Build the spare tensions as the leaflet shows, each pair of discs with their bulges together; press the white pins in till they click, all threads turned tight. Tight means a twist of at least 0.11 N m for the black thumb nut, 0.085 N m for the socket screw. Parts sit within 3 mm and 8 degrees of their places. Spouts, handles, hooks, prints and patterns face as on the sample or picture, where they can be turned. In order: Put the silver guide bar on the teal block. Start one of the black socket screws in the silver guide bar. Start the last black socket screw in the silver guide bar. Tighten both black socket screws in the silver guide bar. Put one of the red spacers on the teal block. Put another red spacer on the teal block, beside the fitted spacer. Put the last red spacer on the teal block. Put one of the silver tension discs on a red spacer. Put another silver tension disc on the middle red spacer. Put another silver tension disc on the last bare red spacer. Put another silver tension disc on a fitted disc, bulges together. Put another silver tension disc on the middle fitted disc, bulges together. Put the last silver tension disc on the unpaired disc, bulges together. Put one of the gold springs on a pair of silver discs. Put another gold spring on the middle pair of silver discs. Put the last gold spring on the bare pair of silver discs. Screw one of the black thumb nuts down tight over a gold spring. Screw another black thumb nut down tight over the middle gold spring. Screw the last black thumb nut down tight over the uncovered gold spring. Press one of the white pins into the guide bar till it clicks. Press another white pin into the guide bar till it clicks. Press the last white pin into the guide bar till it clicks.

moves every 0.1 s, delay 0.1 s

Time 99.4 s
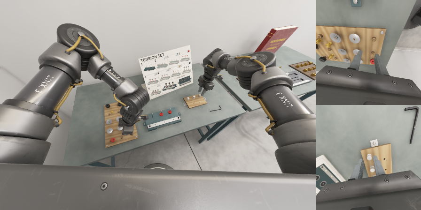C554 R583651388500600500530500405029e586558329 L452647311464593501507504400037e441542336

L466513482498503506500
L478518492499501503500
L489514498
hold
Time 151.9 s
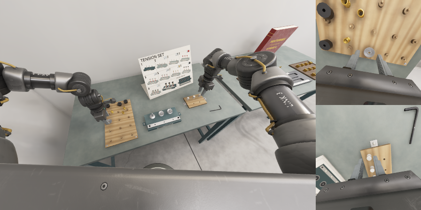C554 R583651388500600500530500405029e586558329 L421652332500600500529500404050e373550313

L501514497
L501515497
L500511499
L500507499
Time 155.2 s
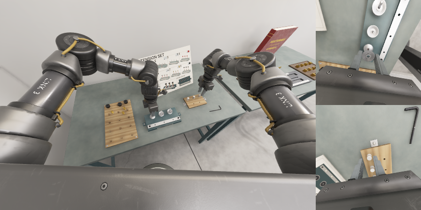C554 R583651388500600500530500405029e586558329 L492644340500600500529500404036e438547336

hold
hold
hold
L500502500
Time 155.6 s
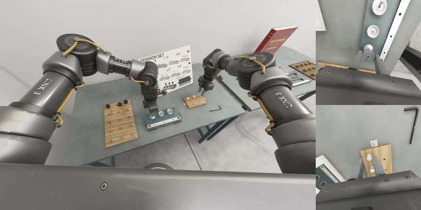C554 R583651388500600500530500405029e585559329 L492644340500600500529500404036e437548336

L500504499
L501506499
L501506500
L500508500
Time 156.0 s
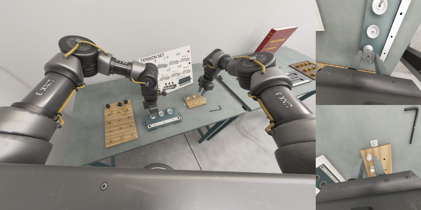C554 R583651388500600500530500405029e586558329 L492646340500600500529500404036e438549336

L499509500
L499506500
L500502500
hold
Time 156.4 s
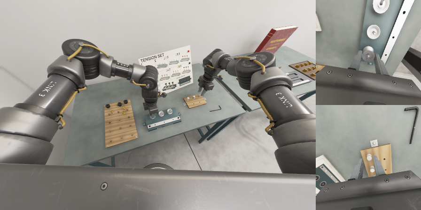C554 R583651388500600500530500405029e586558329 L492649340500600500529500404036e438551336

hold
L500507500
L500513500
L500515500
L500511500
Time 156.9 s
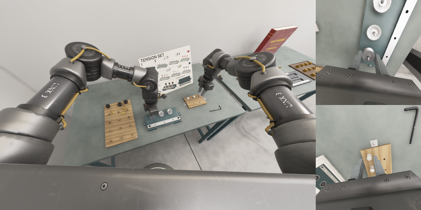C554 R583651388500600500530500405029e586559329 L492652340500600500529500404036e439553336

L500506500
hold
hold
L500500500501500500513
hold
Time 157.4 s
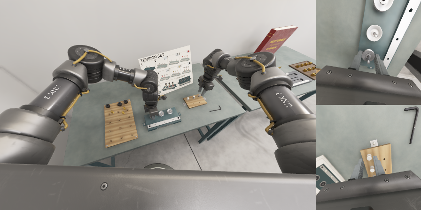C554 R583651388500600500530500405029e586558329 L492655340500600500529500404036e439556336

L500500500500500500500
hold
L499498499
L494487500
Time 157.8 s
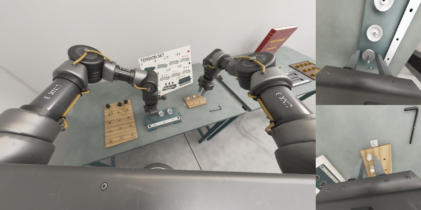C554 R583651388500600500530500405029e586559329 L492655340500600500529500404049e439556336

L487477502
Re501500500 L470480506e471481499
L454490508e458487497
L445497510e452492494
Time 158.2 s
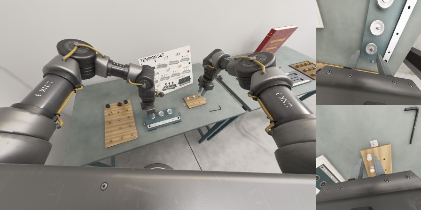C554 R583651388500600500530500405029e585558329 L486648341500600501529501404049e432550336

L444499511e451493492
L445500510
L446500510
L445502509
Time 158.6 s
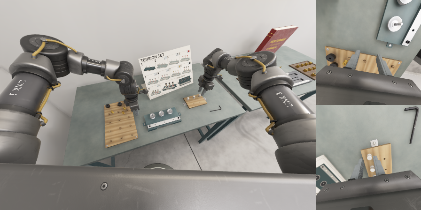C554 R583651388500600500530500405029e586558329 L463647346501600500529500404049e412547333

L448501510
L463508508
L479515504
L493512501
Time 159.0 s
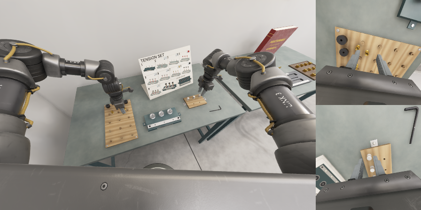C554 R583651388500600500530500405029e586559329 L443649350501600500529500404049e396548327

hold
L501500500
hold
L499501499500500500479
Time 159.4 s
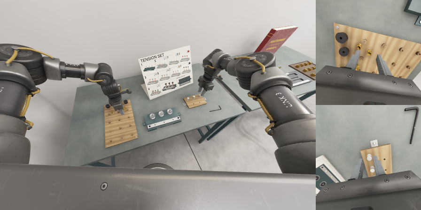C554 R583651388500600500530500405029e585558329 L441652350500600500529500404049e394550327

L500508498
L501514497500500501500
L501515498e506508503
L500512499e504505502
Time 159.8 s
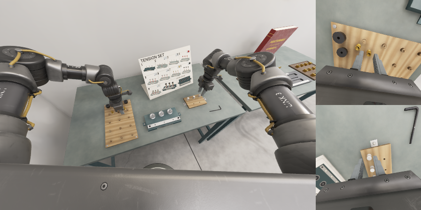C554 R583651388500600500530500405029e586558329 L441655349500600500529500404028e395552327

L500507500
hold
hold
hold
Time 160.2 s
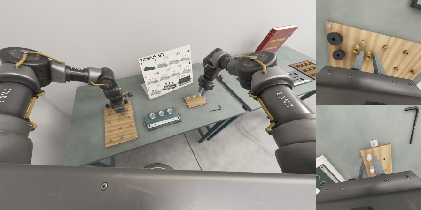C554 R583651388500600500530500405029e586558329 L441658349499600500529500404028e396553327

L500500500500500500472
hold
hold
hold
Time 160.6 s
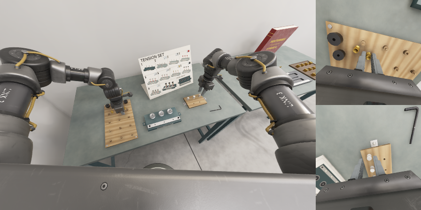C554 R583651388500600500530500405029e586558329 L441658349499600500529500404015e396553327

L501498499
L508491500
L518483500
L533482500
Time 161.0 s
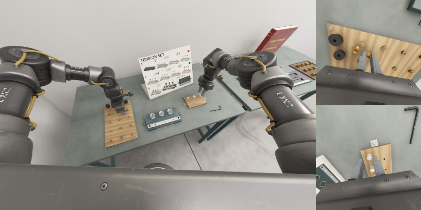C554 R583651388500600500530500405029e586558329 L443655349500600500529500404014e397552328

L546486500
L553488500500500500500e542495515
L553489500e545495512
L553489500e547496510
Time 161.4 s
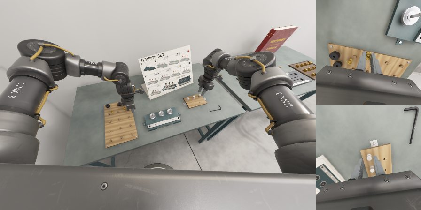C554 R583651388500600500530500405029e586559329 L462650349500600500529500404014e410550332

L552489500e545496508
L553487501e546494506
L553489500e548496503
L553489500e549497500
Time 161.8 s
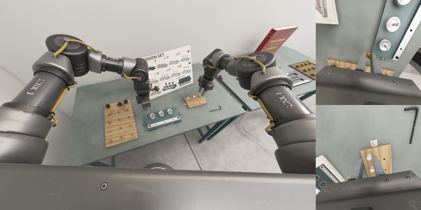C554 R583651388500600500530500405029e586559329 L484645349500600500529500404014e430548336

L552490500e547497498
L553488500e549495495
L552488500e549495492
L549489500
